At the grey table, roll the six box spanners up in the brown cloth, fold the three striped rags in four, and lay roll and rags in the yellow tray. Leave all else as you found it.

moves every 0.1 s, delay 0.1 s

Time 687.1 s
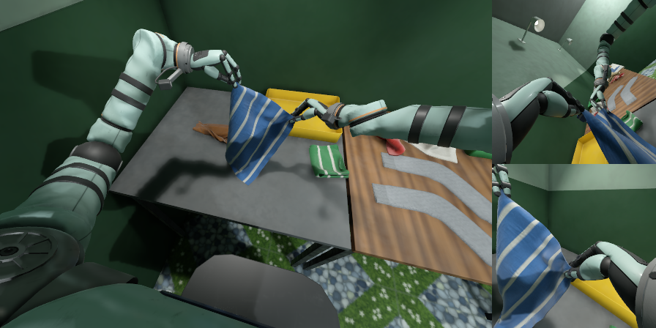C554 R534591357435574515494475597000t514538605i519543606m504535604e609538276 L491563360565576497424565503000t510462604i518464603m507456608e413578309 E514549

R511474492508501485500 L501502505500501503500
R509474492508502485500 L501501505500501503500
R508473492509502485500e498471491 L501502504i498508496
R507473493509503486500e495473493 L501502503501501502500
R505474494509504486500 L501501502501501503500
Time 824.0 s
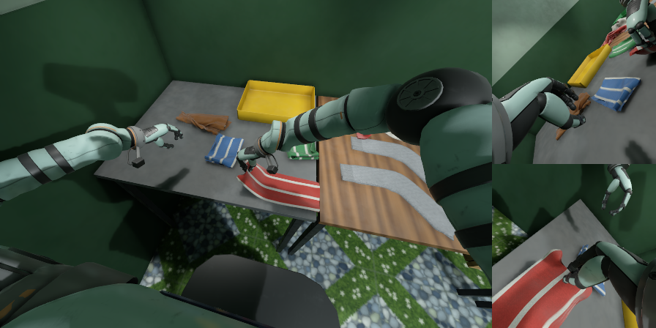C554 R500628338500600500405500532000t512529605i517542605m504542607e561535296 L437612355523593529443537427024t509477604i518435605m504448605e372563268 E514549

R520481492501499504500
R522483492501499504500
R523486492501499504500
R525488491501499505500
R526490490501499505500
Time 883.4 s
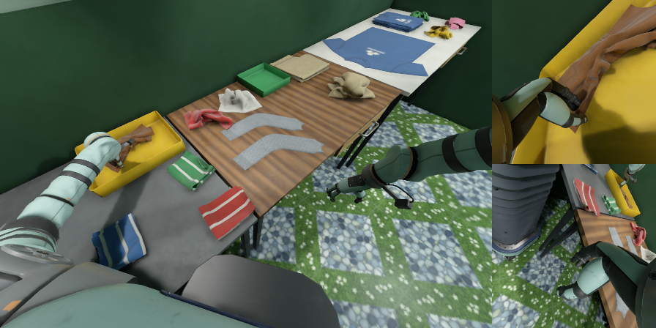C555 R575631307523597494406524526053t513507604i518572606m503572605e605521273 L365645356497600502588503453014t512477606i518451606m503451606e386593270 E514549

Lt501491499i500506500m500506500
Lm500505500
Lt500493499i500505499m500505500
Lt500493499i500506498m500506499
Lt500493500m500504500
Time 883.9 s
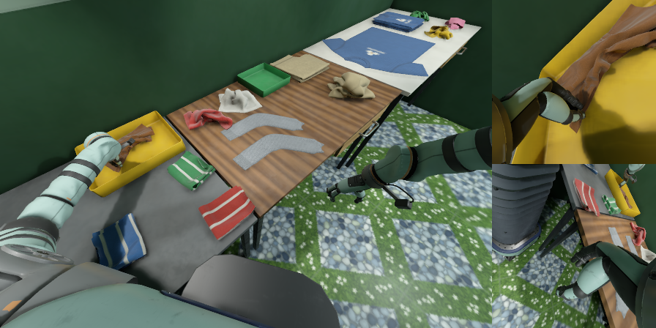C555 R575631307523597494406524526053t513507604i518572606m503572605e605521273 L365645356497600502588503453000t513470605i518457606m503458605e386593270 E514549

Lt500496499i500502499m501501499
Lt502482493i498510496m501506497
Lt504470485i497518491m502511494
Lt505464479i497523487m502513492
Lm502512493
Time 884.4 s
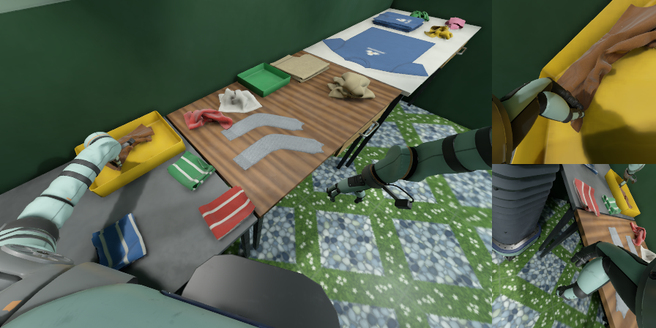C555 R575631307523597494406524526053t513507604i518572606m503572605e605521273 L365645357497600502588504453000t512468605i517459605m503462605e386593270 E514549

hold
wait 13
L500501499
L499500499
L499498500500501500500
L499495500500502500500
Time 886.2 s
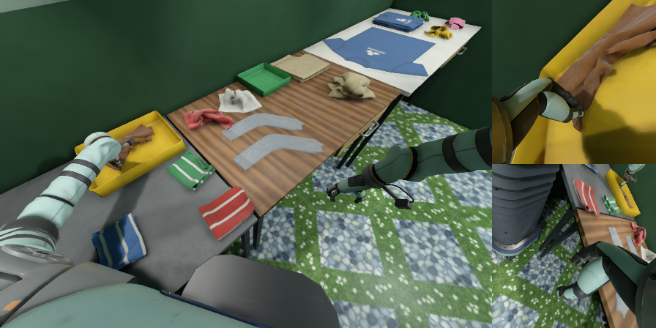C555 R575631307523597494406524526053t513507604i518572606m503572605e605521273 L365645356497600502588504453000t513468605i518459605m504464604e386593270 E514549

L498492500500502500500
L498490499500502500500
L499490499500502500500e495493500
L499491500500502500500
L497491501500503500500
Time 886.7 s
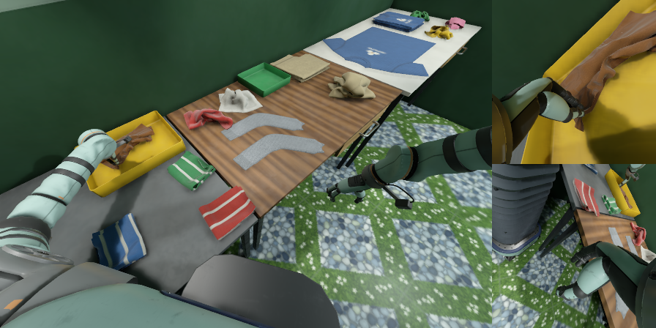C555 R575631307523597494406524526053t513507604i518572606m503572605e606521273 L364642357497600502586503449000t513468605i518459605m504464604e384590269 E514549

L497491502500504500500
L497491502501504500500
L496491501501504500500
L496492501500504500500
L497493502500504500500
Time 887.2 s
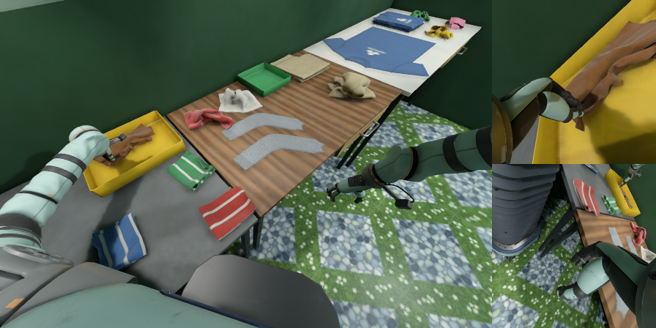C555 R575631307523597494406524526053t513507604i518572606m503572605e606521273 L362638358497600502582504443000t513468605i518459605m504464604e382587268 E514549

L498494501500503500500
L499495500500502501500
hold
hold
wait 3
L499498500500501500500
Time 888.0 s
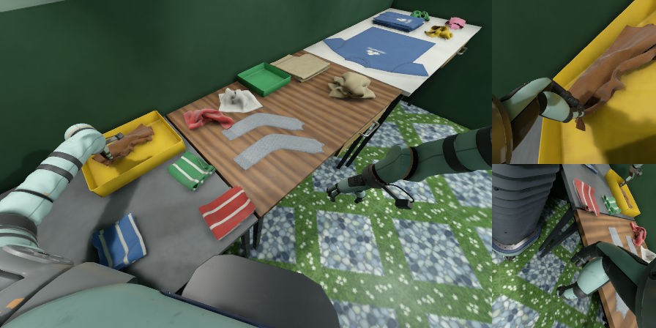C555 R575631307523597494406524526053t513507604i518572606m503572605e606521273 L361637359497600502580504440000t513468605i518459605m504464604e381586269 E514549

L498497501500502500500
L497495502501503500500
L496495503501505500500
L495495504500506500500
L494494505500506501500
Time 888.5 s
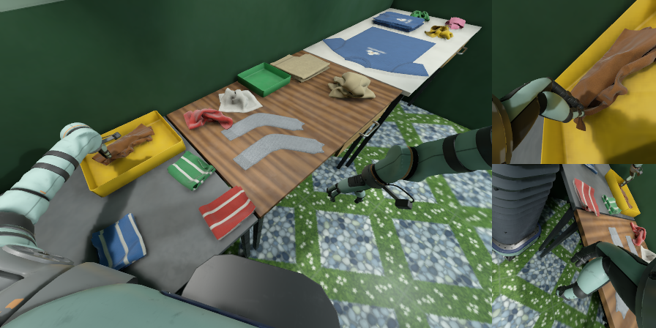C555 R575631307523597494406524526053t513507604i518572606m503572605e606521273 L359636361497600503576504435000t513468605i518459605m504465604e381585269 E514549

L493494505501506501500
L493495505501506501500
L494496505501506501500
L494497505501505500500
L494498505501505500500
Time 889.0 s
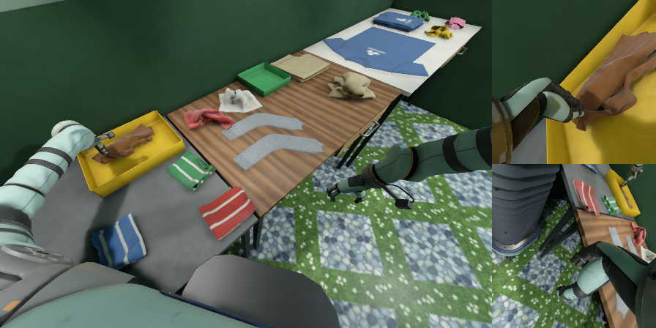C555 R575631307523597494406524526053t513507604i518572606m503572605e606521273 L355634364496600504568506427000t513468605i518459605m504465604e380582271 E514549

L494499506501505501500
L494499506501504501500
L494499505501504501500
L494499504500504501500
L495499505500504500500
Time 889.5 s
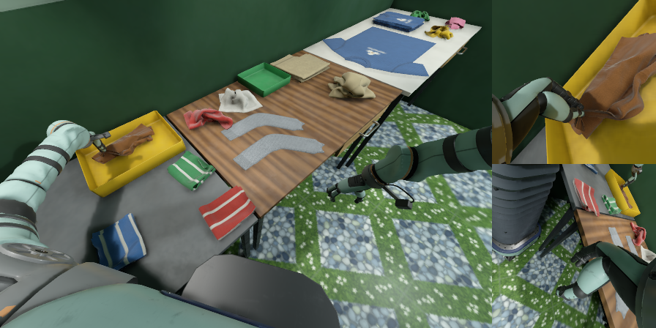C555 R575631307523597494406524526053t513507604i518572606m503572605e606521273 L351635368495600505561507421000t513468605i518459605m504465604e381581274 E514549

L496501505501503500500
L496502504501503501500
L497502503501503501500
L497501503501502500500
L497501503500502500500
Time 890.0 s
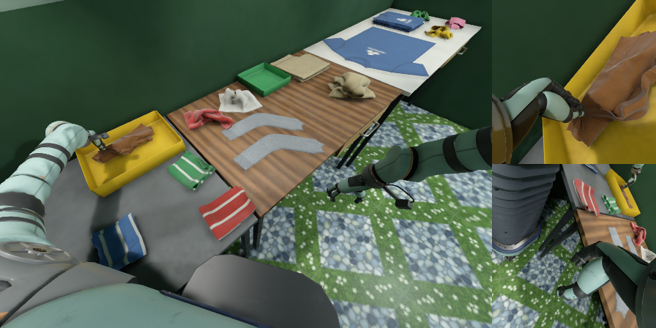C555 R575631307523597494406524526053t513507604i518572606m503572605e606521273 L348636371495600507556508418000t513468605i518459605m504465604e383581278 E514549

L497502504500502501500
L498502503501502501500
L498501502501502500500
L498500501
L499499501
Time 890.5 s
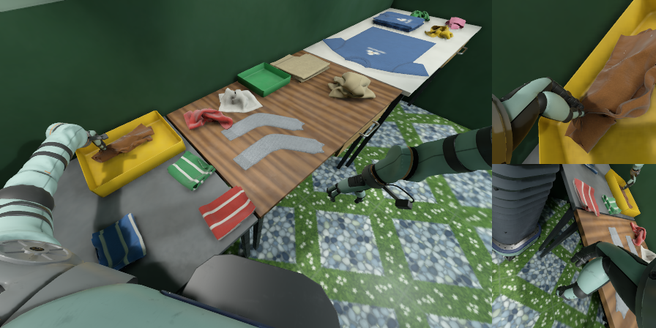C555 R575631307523597494406524526053t513507604i518572606m503572605e606521272 L346639373496600507553509416000t513468605i518459605m504465604e386581282 E514549

hold
hold
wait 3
L501497498500501500500
hold
hold
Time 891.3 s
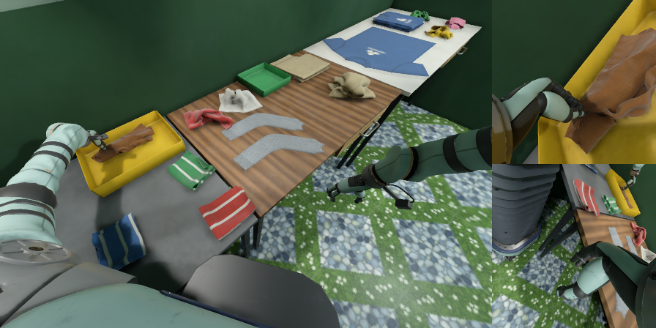C555 R575631307523597494406524526053t513507604i518572606m503572605e606521273 L346639374496600507553509416000t513468605i518459605m504465604e387581283 E514549

hold
L501498500
L500499500501500501500
L500499501
L500500502501500501500
L500501503502500501500
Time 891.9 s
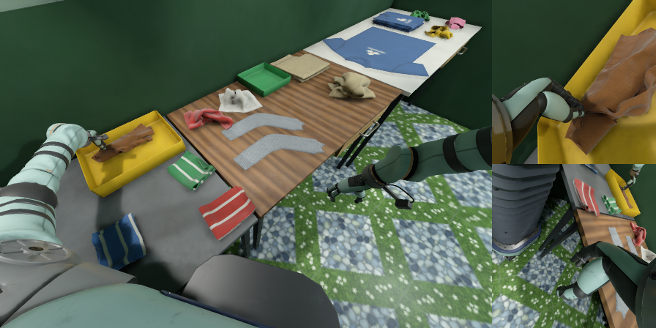C555 R575631307523597494406524526053t513507604i518572606m503572605e606521273 L346639374495600508553510415000t513468605i518459605m504465604e387581284 E514549

L500501504502500501500
L499500503502500501500
L500499502502500501500
L500499501
L500499500
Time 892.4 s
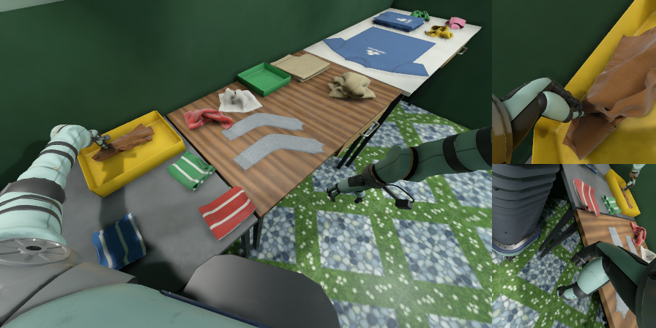C555 R575631307523597494406524526053t513507604i518572606m503572605e606521272 L345640377493599511552513416000t513468605i518459605m504465604e389582287 E514549

L501499500
hold
hold
hold
Lt498495497i499495501m500491501
Lt496510500i499492502
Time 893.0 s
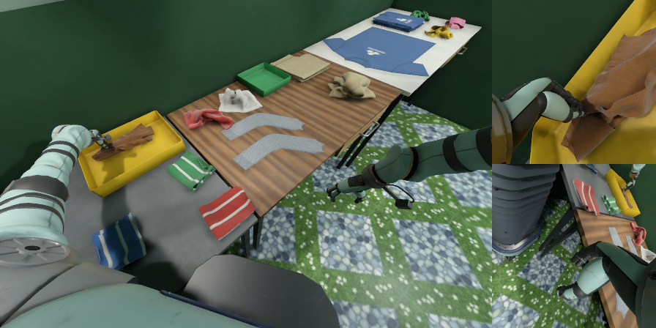C555 R575631307523597494406524526053t513507604i518572606m503572605e606521273 L345641377493599512552513416000t513467605i518458605m504464604e390582288 E514549

Lt496510500i499492502m500491501
Lt496510501i500492501m500490501
Li500492501m500491501
Li500492501
Li500492500
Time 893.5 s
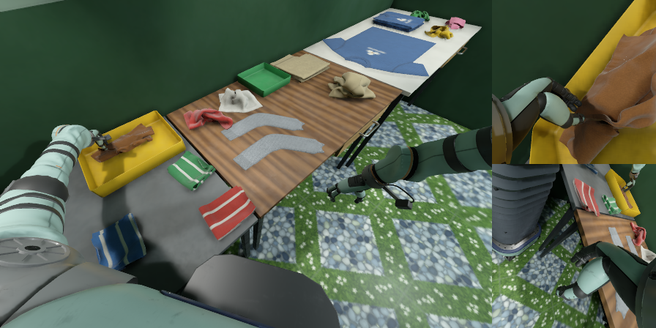C555 R575631307523597494406524526053t513507604i518572606m503572605e606521272 L345641377493599512552513416014t509476604i517448607m504450605e390582288 E514549

Li501492500m500497500
Li501492500m500496500
Li501493499m499496500
Li500496499m499496501
Li500499499
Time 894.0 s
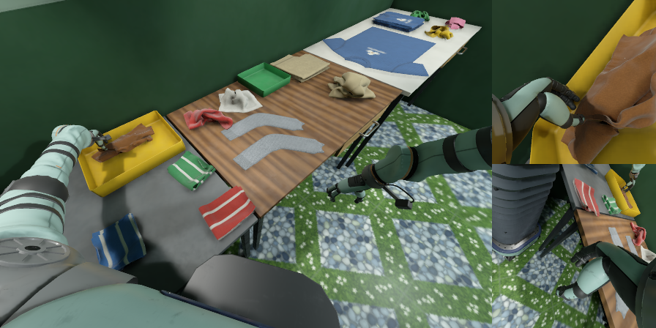C555 R575631307523597494406524526053t513507604i518572606m503572605e605521273 L345641377493599512552514416022t509476604i518437607m503446605e390582288 E514549

Li500502499m500500501
L500497498i500502499m501502500
L500496499m501505499
L501494499501500501500m501503499
L501491499
L502488499m500499500
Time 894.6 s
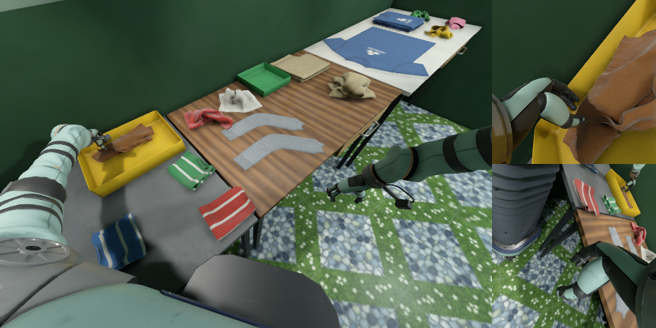C555 R575631307523597494406524526053t513507604i518572606m503572605e606521272 L345640377492599512552515416020t509476604i518438606m504449605e390582287 E514549

L503487499501499501500
L505486500
L507485501501499500500
L511485500502499500500
L516486500501499501500
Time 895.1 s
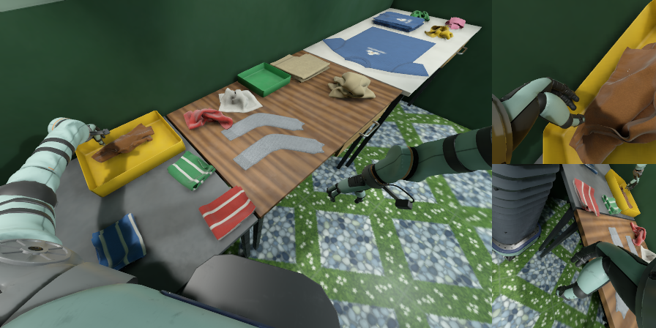C555 R575631307523597494406524526053t513507604i518572606m503572605e606521273 L347633378491599514553516417021t509476605i518438606m504448605e387581284 E514549

L522489499500498500500
L527491499501498500500
L531493499501498500500
L533494499500497500500
L531495499
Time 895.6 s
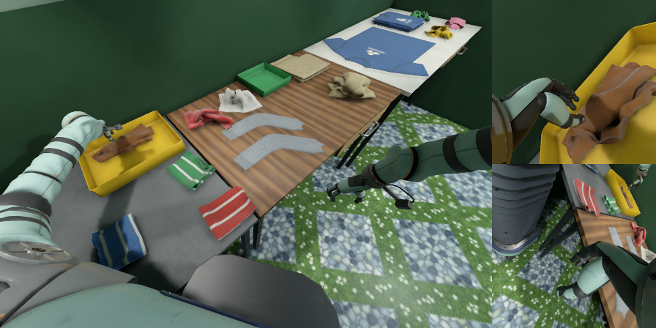C555 R575631307523597494406524526053t513507604i518572606m503572605e606521273 L361629379490598515557518420021t509476605i518438606m504448605e385583279 E514549

L529495498500498500500
L523496498
L515497499500499499500
L509497499
hold
